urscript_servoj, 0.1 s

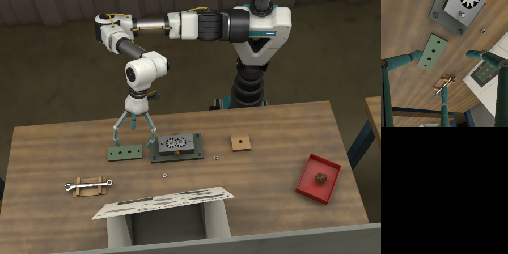R joints 135 86 -106 129 86 -98 33, 507 -468 121, 30 -17 -94, 95 15 27, 104, tips 0 -59 200, 51 29 199, -50 29 200. Torso joints 246. Base. Camera 1268 -207 1423, -53 -4 -85, -4 100 -2
servoj([2.3493, 1.4960, -1.8556, 2.2480, 1.4937, -1.7120, 0.5842])
rq_move(104)
set_thumb([0.000, -0.059, 0.200])
set_index([0.051, 0.029, 0.199])
set_middle([-0.050, 0.029, 0.200])
set_torso([0.246])
set_base([0.000, 0.000, 0.0000])

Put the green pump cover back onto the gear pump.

servoj([2.3231, 1.3916, -1.9301, 1.9108, 1.6870, -1.7426, 0.3774])
rq_move(103)
set_index([0.051, 0.030, 0.199])
set_middle([-0.051, 0.029, 0.199])
set_base([0.000, 0.000, -0.0004])
